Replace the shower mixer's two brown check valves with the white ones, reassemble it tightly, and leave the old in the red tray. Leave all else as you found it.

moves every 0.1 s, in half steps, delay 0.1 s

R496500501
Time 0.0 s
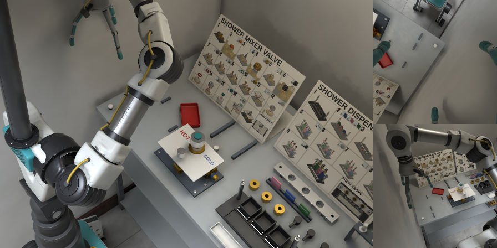C552 R443766541500600500433500575175t500404700i583548700m417548700e492722472

R498500500
R502500498500498502500
R508500497501498506500e516500487
R517498495502496512500e526496475
R527496493505494515500e536494463
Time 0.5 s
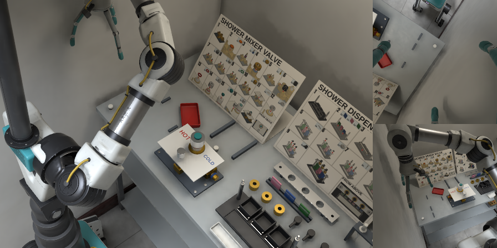C552 R443766541498600500433498574175t500404700i583548700m417548700e492722471

R537494490506492521500e548496451
R547492488509490527500e560498437
R554488485512490534500e568498421
R562484483517490540500e574500408
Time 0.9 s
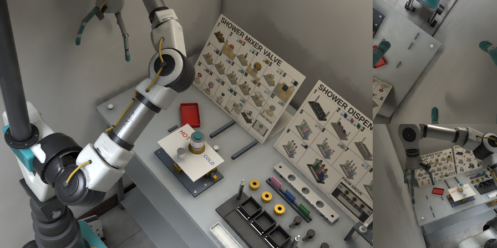C552 R449765540486599503430488571175t500404700i583548700m417548700e499721464

R570478480520494543500e577504393
R578472481526496546500e579510383
R588468479531500550500e578516373
R596464480537504552500e576524361
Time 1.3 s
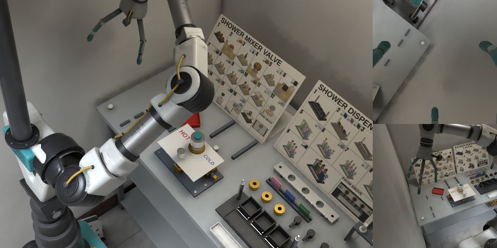C552 R459761537464592514433464565175t500404700i583548700m417548700e510720448

R608458479542510554500e570532354
R620454479548516553500e563540349
R632452477549524550500e555546347
R646454473551530548500e545552346
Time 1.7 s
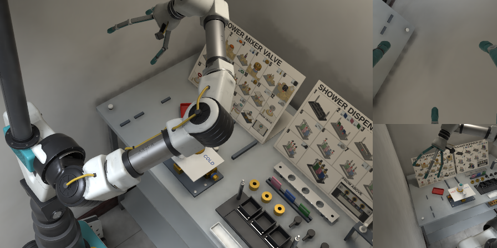C552 R477752535439569539455430555175t500404700i583548700m417548700e523726420

R655458469552536546500e535556348
R662466464550540542500e526562354
R666478459547544539500e517566361
R665490454542546533500e509566373
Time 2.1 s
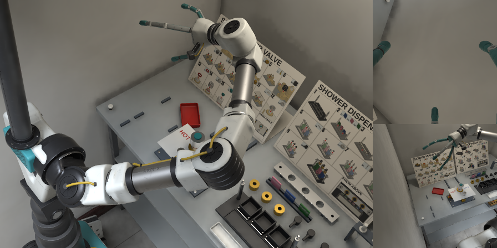C552 R502744531437540567483409538175t500404700i583548700m417548700e528734397

R658500451538546530500e502566384
R645508449531542525500e499564399
R629514449524540522500e495556414
R610520455519534517500e494550428
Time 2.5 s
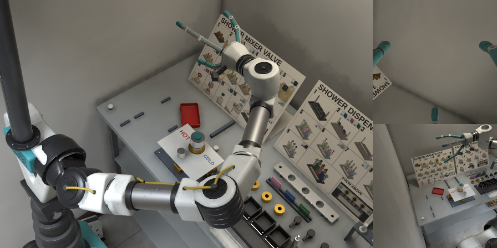C552 R527742524450517585505403522175t500404700i583548700m417548700e527744380

R587520461515528514500e492540442
R560516471510520510500e493528459
R535510482
R515504491503506504500
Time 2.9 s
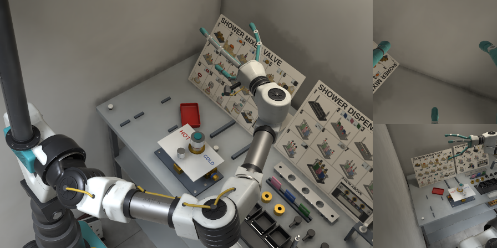C552 R540745519461508592514402514175t500404700i583548700m417548700e526748373

hold
R498500500500502500500
R498500500
hold
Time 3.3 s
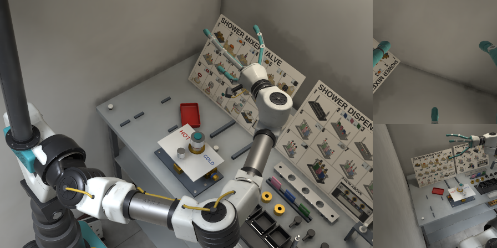C552 R541745519462507592515402514175t500404700i583548700m417548700e526749372

hold
hold
hold
R492498501
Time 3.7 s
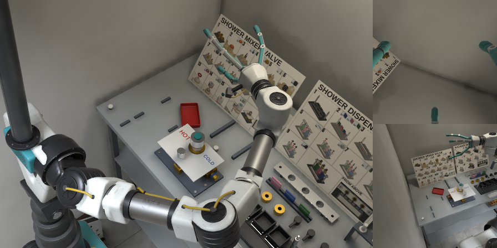C552 R541745519462507592514402514175t500404700i583548700m417548700e526749372

hold
hold
hold
hold
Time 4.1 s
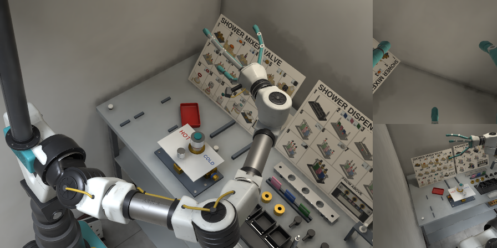C552 R541745519462507592514402514175t500404700i583548700m417548700e526749372

hold
R496498503502502498500
R499496508504504497500
R501492518507506495500
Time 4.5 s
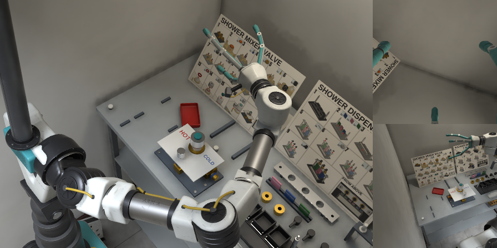C552 R541745520463507593514402513175t500404700i583548700m417548700e526749372

R505490530510510490500e504498511
R509490541512514488500e502490514
R514492548511520484500e502490514
R519496554511524480500e505494517
